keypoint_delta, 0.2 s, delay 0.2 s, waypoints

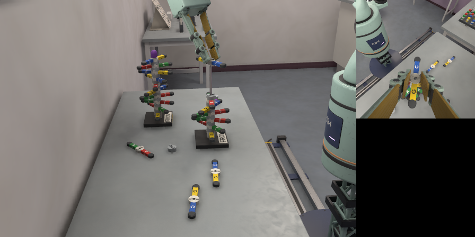R 96 309 1207, 32 84 -44, -81 0 -59, 31. Camera 645, -2 41 91, 100 4 0

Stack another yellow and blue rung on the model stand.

R501506500491500494508500506
